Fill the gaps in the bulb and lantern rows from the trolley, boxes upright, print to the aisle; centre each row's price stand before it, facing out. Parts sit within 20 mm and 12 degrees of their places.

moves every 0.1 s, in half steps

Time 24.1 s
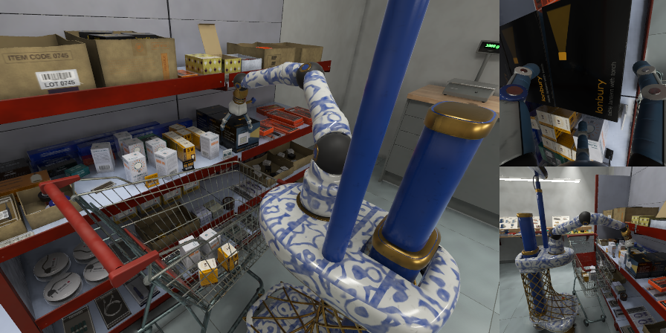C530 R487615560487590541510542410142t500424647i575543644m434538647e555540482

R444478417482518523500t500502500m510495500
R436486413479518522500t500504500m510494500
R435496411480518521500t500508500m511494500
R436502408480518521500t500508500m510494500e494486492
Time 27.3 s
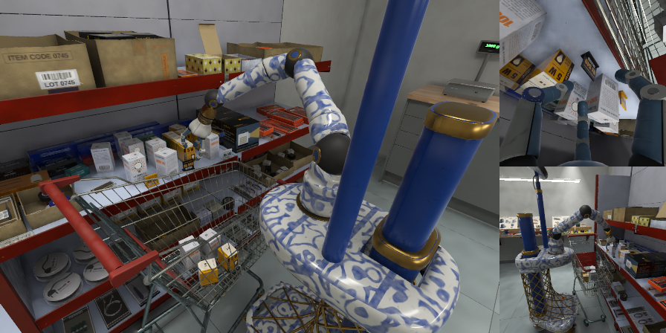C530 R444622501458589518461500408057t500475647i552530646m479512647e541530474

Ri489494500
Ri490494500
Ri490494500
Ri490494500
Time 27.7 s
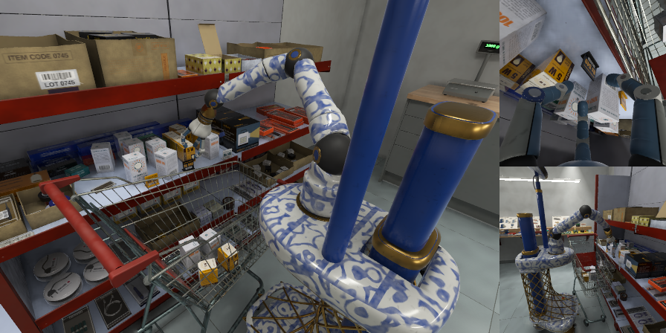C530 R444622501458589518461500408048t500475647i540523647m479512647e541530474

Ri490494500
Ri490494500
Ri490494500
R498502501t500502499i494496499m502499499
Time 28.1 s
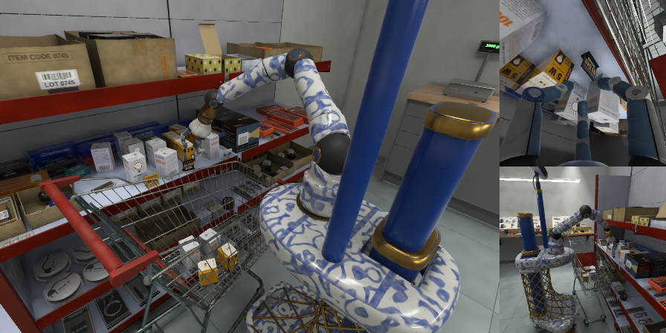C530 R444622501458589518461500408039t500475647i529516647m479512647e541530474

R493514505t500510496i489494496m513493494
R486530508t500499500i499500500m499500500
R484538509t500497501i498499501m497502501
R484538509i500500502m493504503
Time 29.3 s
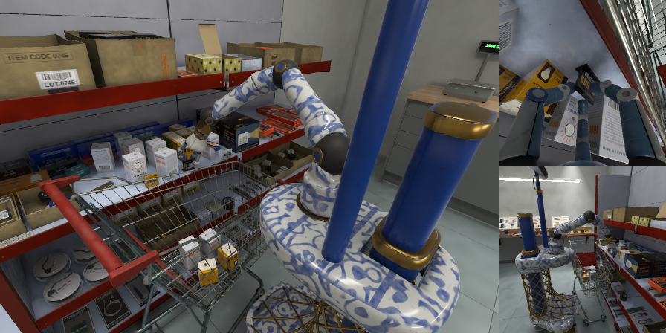C530 R440640502458589518461500408025t500480647i518511646m482510647e532539477

R502500499t500505500i496497500m504497500
R503498498t500505500i496497500m504497500
R502498496t500505500i496498500m504498500
Rt500505500i496498500m504498500
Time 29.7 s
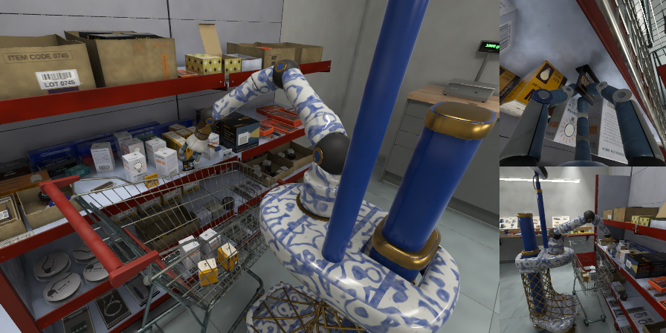C530 R440640502458589518461500408014t500486647i514508647m487507647e532539476

R500500497t500505500i495498500m505498500
R503500498t500505500i495497500m505498500
R505500497t500505500i500500499m505497500
R505500494t500506499i501500499m506497499
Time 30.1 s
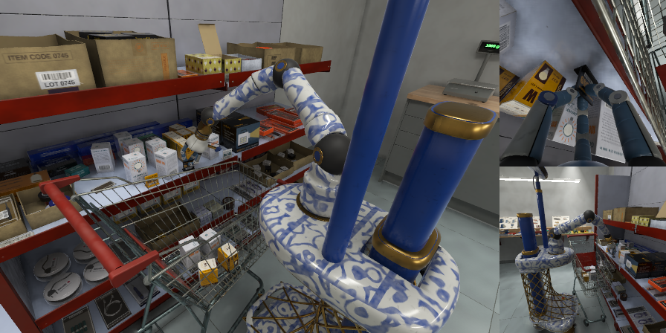C530 R440640501458589518461500408006t500491647i511507647m490505648e533538476

R507500493t500500499m506497499
R507500493t500503498i493496497m505498497
Rt500506496i489493495m508495494
Rt500510495i485492493m511494492
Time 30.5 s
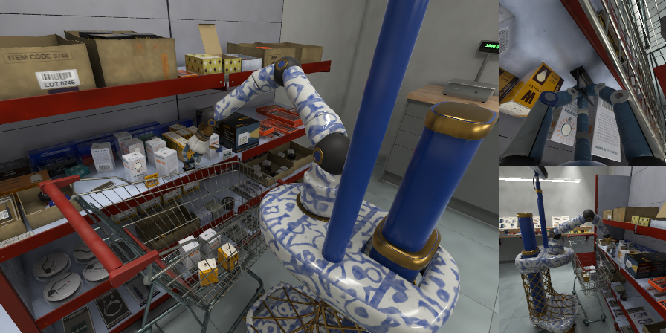C530 R442640500458589518461500408003t500493646i511506646m493504647e533537475

Ri487492493
hold
R502496499
R513480505e519490503
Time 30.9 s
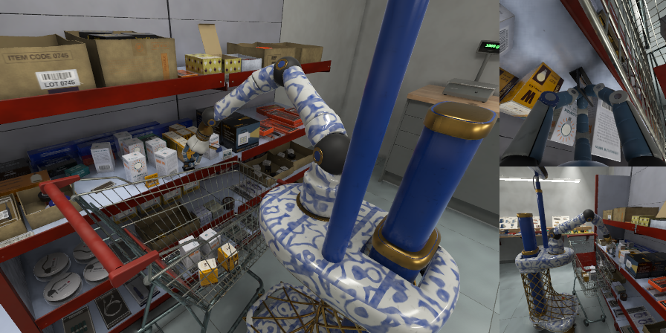C530 R442639500458589518461500408001t500493646i510506646m493503646e533537475

R531462513500500497500e541482506
R557454526499498496500
R575458538497496495500
R588462549497496495500
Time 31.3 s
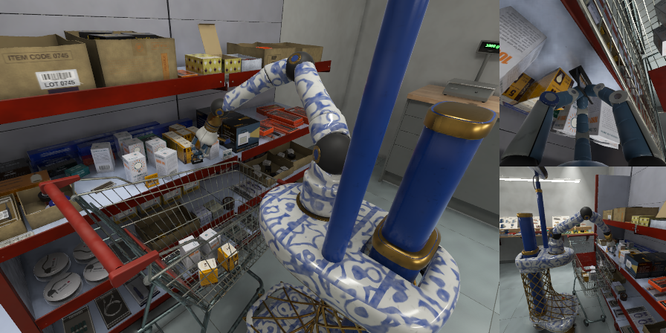C530 R453631505460590517462500408001t500494646i510506646m494503646e545532477

R589468555495496493500
R589472557495494493500
R588476563494494495500
R587476569494494495500e572528516
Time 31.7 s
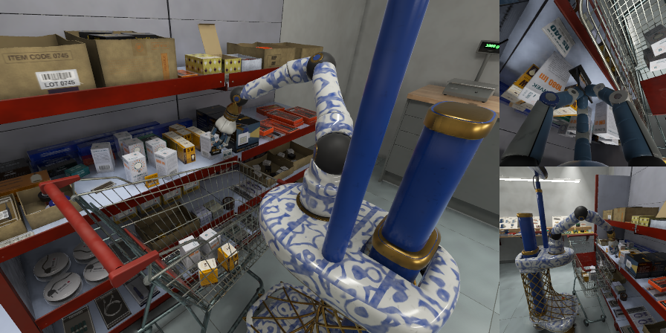C530 R473624517463592513465499406001t500494646i510506646m494503646e563533479

R581480570494494495500e561534514
R579482571494494495500e548532510
R579484574495494496500e539532510
R580488576495494496500e531532510
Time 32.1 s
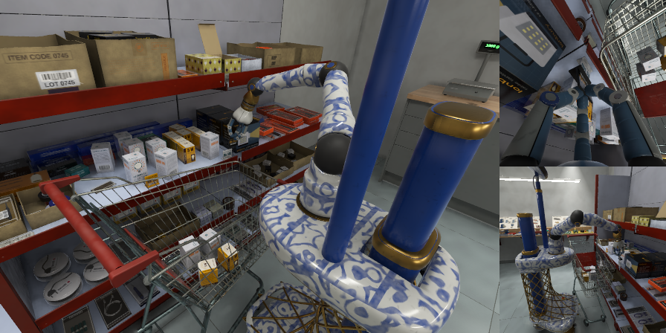C530 R490620532466594507470496405001t500494646i510506646m494503646e575540481

R579492574495496496500e522534511
R575496572495496496500e514538512
R571502570498496497500
R552506557498496497500
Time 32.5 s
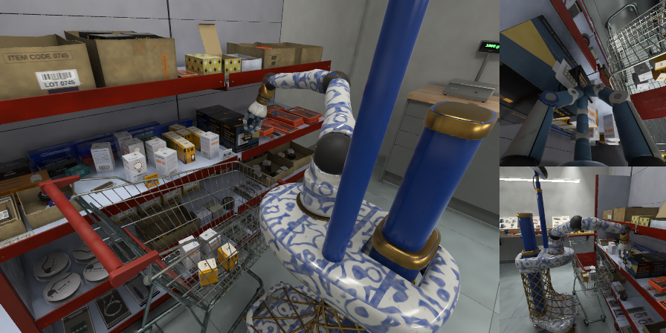C530 R507619548467594502473493404001t500494646i510506646m494503646e578548484

R530508540498496497500
R513508522
hold
hold
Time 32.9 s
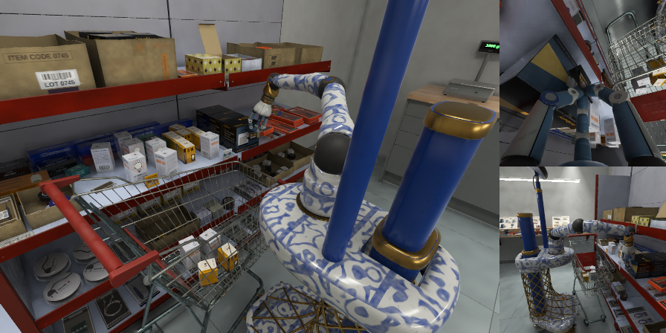C530 R512621553468595500475492404001t500494646i510506646m494503646e576552486

hold
R497518502502494503500
R495536503504486509500
R496546505504486509500
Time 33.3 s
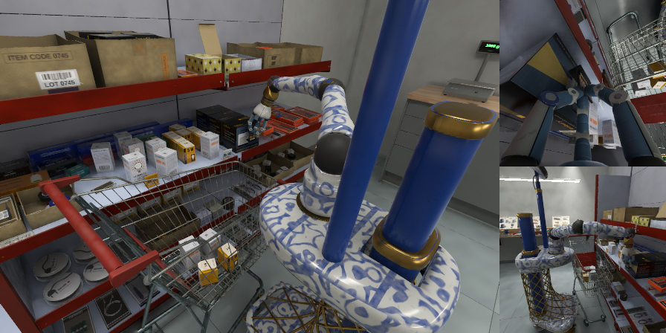C530 R511624554465594500480492402001t500494646i510506646m494503646e577555487

R497548502503490505500
R497548502
R498544501
R498534501
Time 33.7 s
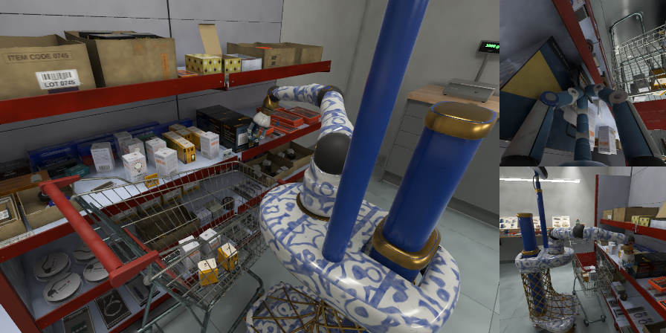C530 R511635554463593499485493401001t500494646i510506646m494503646e577561488

R500522500
R500512500
hold
hold
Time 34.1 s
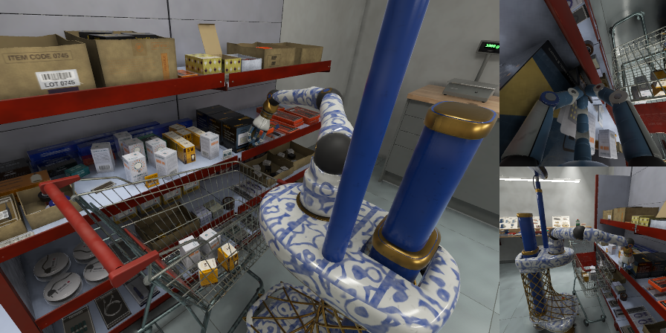C530 R510638555463593500484493401001t500494646i510506646m494503646e577563488

R502504499
R502510499498500501500t500506497i491494495m508496495
Rt500502499i497498499m503499499
Rt500499500i501500500m499500500
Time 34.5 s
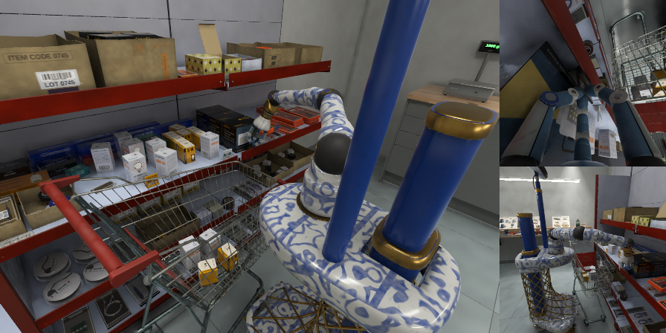C530 R511638554463593499484493401001t500494646i510507646m493503646e577563488

Rt500498500i501500500m499500500
Rt500498500i502500500m498501500
Rt500498500i502501500
Rt500493500i505503500m495503500
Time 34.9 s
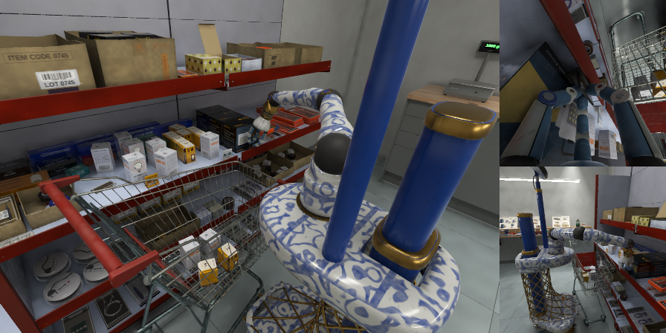C530 R511639554463593499484493401006t500491646i512508647m491504646e577564488

Rt500491500m495503500
Rt500494500i503501500m496503500
Ri500499500
Ri498499500
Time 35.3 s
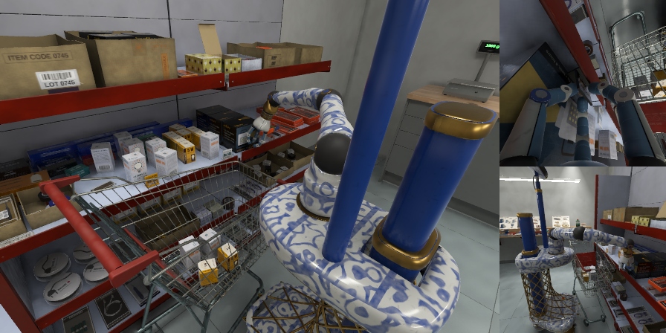C530 R511639554463593499484493401017t500484646i515509647m487507646e577564488

Ri498499500
R500496500m499501500
R500480500
R500462500t500497501i503501500m497502501
R502456499t500490500i507504499m492505500
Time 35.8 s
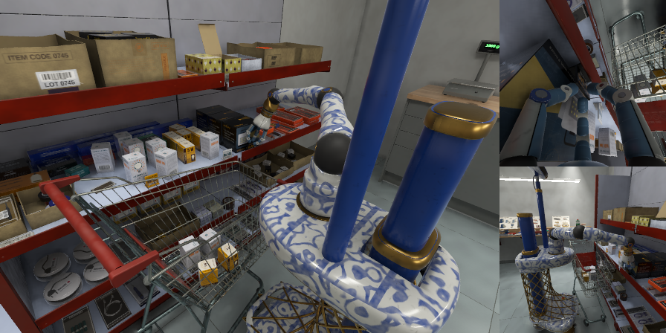C530 R511635554463593499484493401018t500483646i515509647m485508646e577561488

R501460494t500486500i512507500m488507500e510482493
R489470481503498500500t500481500i515509500m485509500e517482493
R476482466504498502500t500477499i517510500m484509500
R466488455504498502500t500474498i517510500m483510500
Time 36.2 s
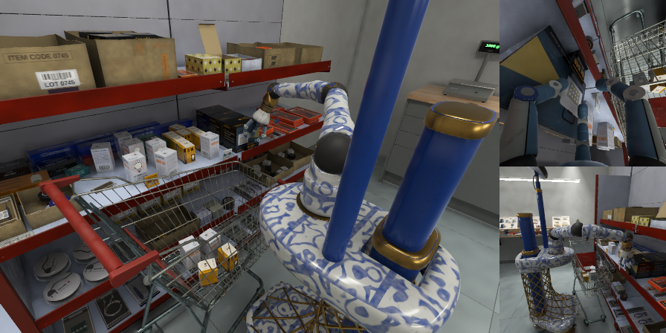C530 R508629550462593501485495401054t500463647i529517647m471517647e580557486

R463492450504498502500t500472497i517510500m483510500
R460492450504498502500t500480499i516509500m484509500
R457492449504498502500t500487500
R457492452504498502500
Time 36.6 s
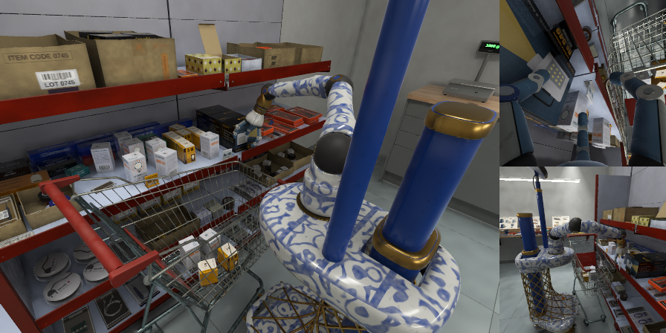C530 R500627540462592504486498401100t500436645i548528647m452527647e582549484

R457490452504498502500
R457490452504496502500t500500501
R457490452504496502500t500504501
R456490455504498502500t500507501e485480493
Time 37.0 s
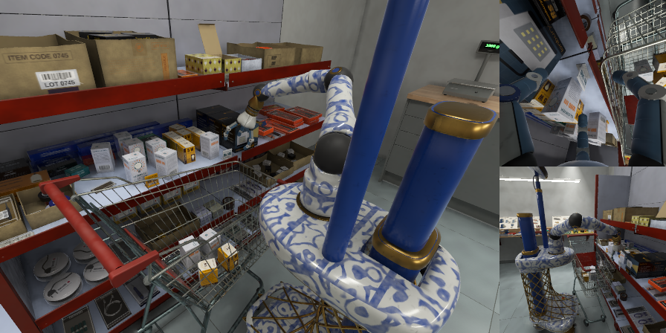C530 R490625529460592507487502401104t500435646i550529647m450528647e579543482

R455488456505498504500t500507501
R455486456505498504500
R455486456506498501500
R456486458506498501500
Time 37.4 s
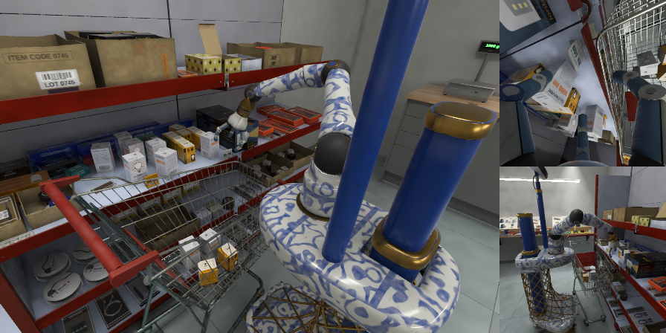C530 R480622520459591510488506401100t500442647i550529647m450528647e574537480

R453484457506498501500
R451484458507498503500
R452484460507498503500
R452484460504498502500e467482491
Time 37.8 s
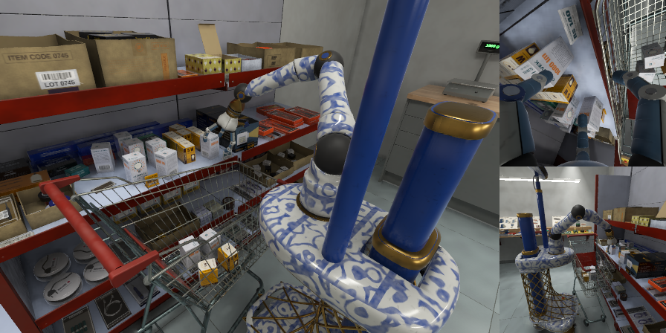C530 R470619511458590514490511401099t500442647i550529647m450528647e566530477

R452482460504496502500
R452482460506496501500
R452482460506498501500
R451482461507498503500
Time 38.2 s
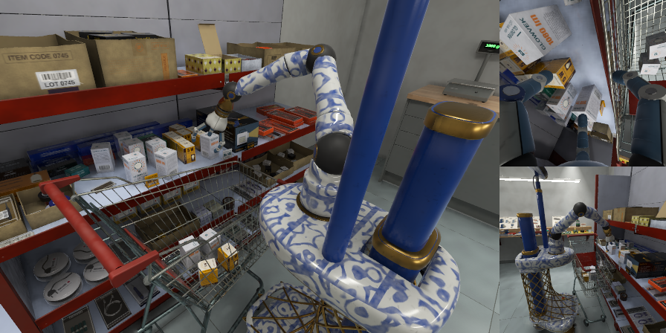C530 R459615502457589517492514401099t500442647i550529647m450528647e557526474

R451482461507498503500
R451482458506498501500
R452484460506498501500
R452486460506498501500e462490485
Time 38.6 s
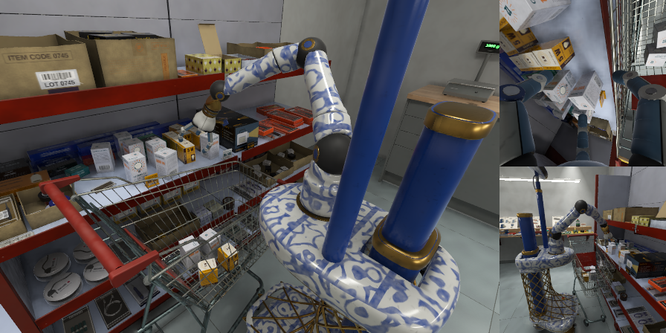C530 R448612494456587520493519402099t500442647i550529647m450528647e548521469

R452484460506498501500
R453486457506498501500
R453490457507496503500
R459496465507496503500
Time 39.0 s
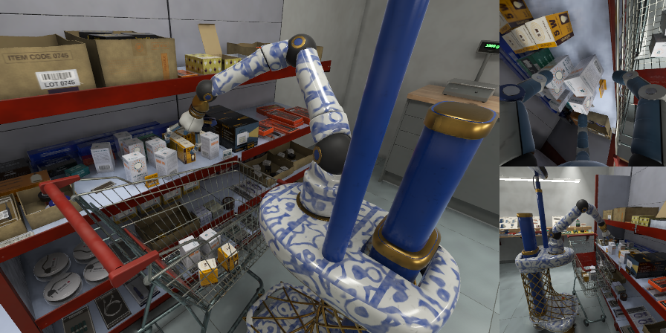C530 R437609485454586523495523403099t500442647i550529647m450529647e539519465

R468500476507498503500
R482500485
R494500495503500500500
hold
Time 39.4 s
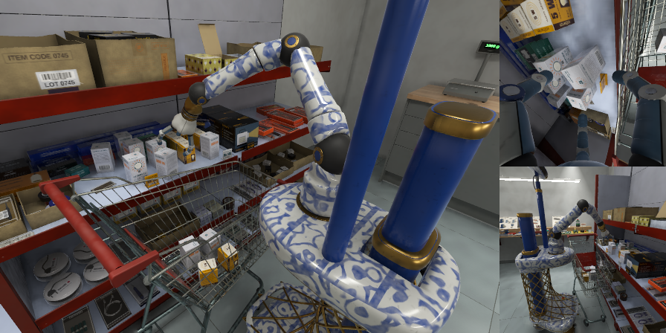C530 R433609482453585526495527404099t500442647i550529647m450529647e534519463

hold
hold
hold
R489518505500498500500i498499500m502499500
R478536510t500504500i492496500m507496500
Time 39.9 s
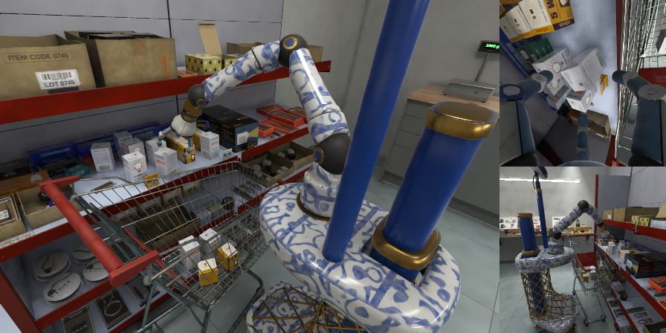C530 R431612483453585525496527404098t500442647i549528647m451528647e533520464

R470546513500498500500t500501500i498499500m502499500
R471546515500498500500i501501500m499501500
R475544513t500499500e474542518
R476542512500498500500
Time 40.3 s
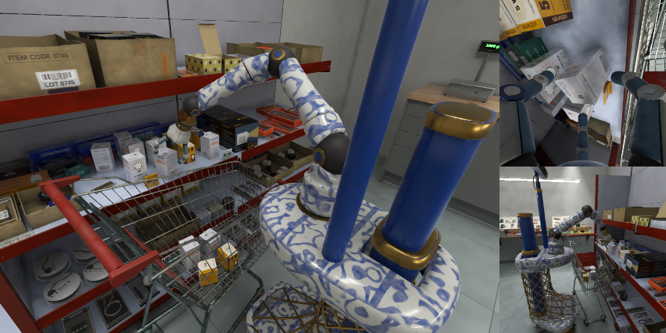C530 R425622486454585524497526404096t500443647i548528647m452528647e526529467

R478536510
R480530509501500502500t500503500i498498500m502499500
R485526506t500509500i493495500m507496500
R489520505t500512500i490494500m510494500
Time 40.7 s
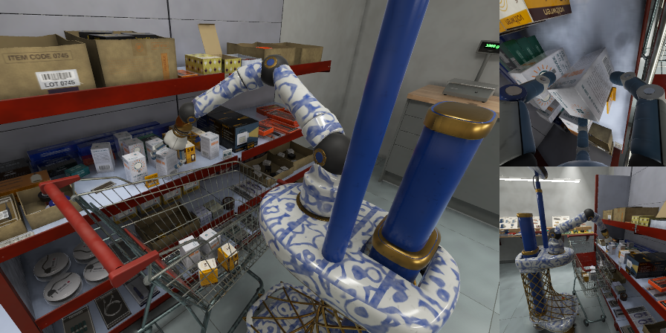C530 R421629487453585524498526404088t500448647i545526647m455526647e522535469

R493510505t500510500i490494500m510494500
R498504501t500510500i489494500m510494500
Rt500501500i498499500m502499500
Rt500505499i495497499m507496499
Rt500510498i490494498m513492497
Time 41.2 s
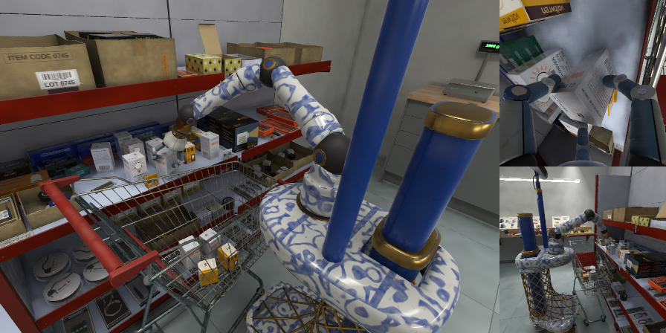C530 R421629488453585525498527404072t500455647i537521646m461523647e521536469

Rt500512497i487493496m516490496
Rt500515497i485492496m518489495
Rm517489496
hold
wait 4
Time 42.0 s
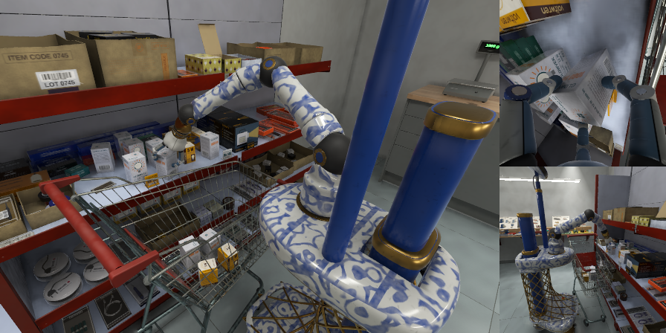C530 R421629488453585524498527404069t500457646i535520646m463522646e521536469

R506474491499498498500
R514448478500498497500i487492497m516488496
R519432457501496494500i491494498m515486496
R517424437500494490500
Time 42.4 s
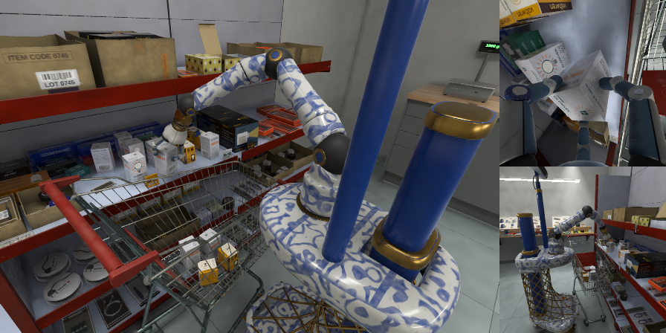C530 R424618481455586524501527404066t500457646i532518645m464523646e524529466

R505418431499492491500i492495498m514485495e513458474
R491416428500492493500e504468475
R474422428499492496500i492496498m513484495
R455430429499492498500
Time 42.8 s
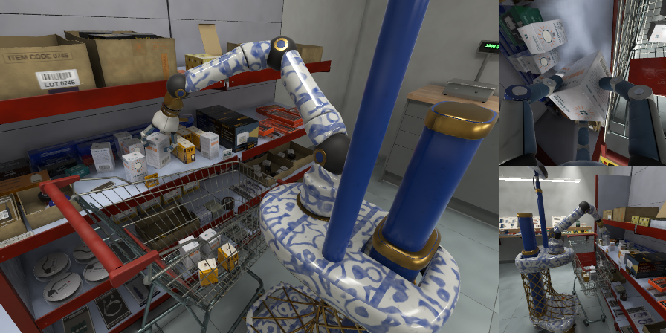C530 R420601466457588521507527404066t500457646i531518645m463523646e525521460

R437446431498490501500
R424464436498490504500
R413494449499490506500m513484496
R408522459499490508500
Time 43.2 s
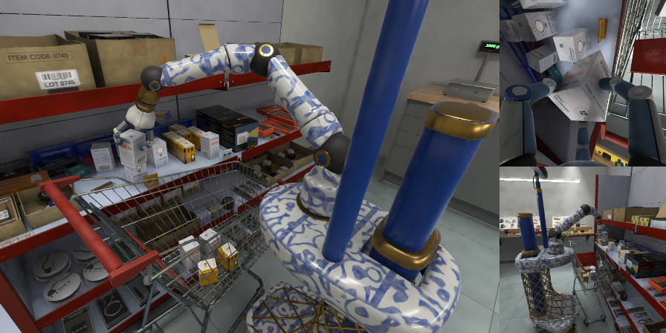C530 R403596453454587517514526404066t500457646i531518645m463522646e513526454

R413546478500492510500e434566490
R425558494501494509500i494496499
R447554508500496507500
R468540513501496504500
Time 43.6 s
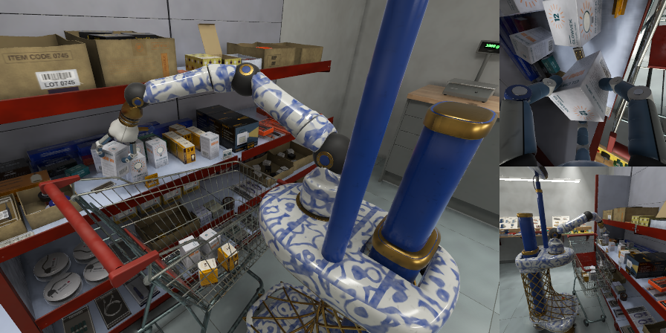C530 R388608452450585514517526405066t500457646i530518646m462522646e500539452

R486520512
Ri496496499m513484496
hold
hold
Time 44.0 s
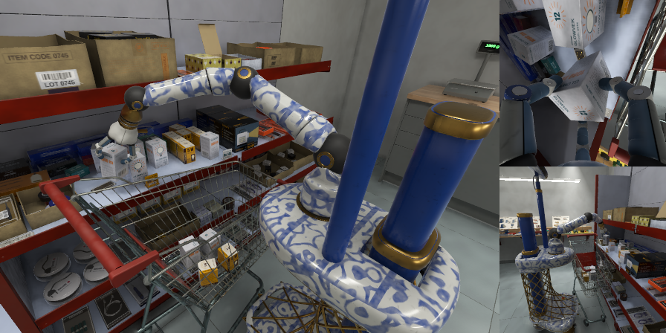C530 R387609453449585514518526405066t500457646i531518646m462522646e499542452

R497510502497500492500
R495520503496498483500
R494530502495496482500
R497534502495496482500
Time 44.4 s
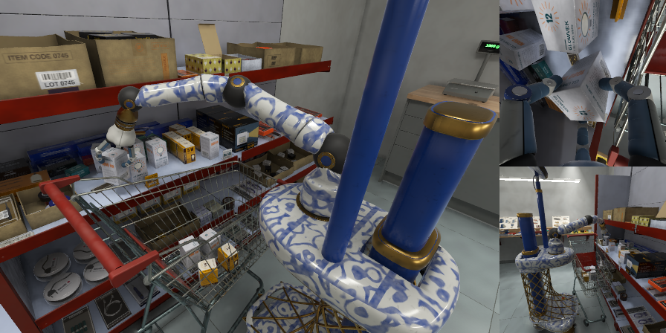C530 R387614454459591510522521405066t500457646i531518646m462522646e494548450

R500538503497498485500
R498544501499500491500i497496499m514484495
R497544502
R497542502
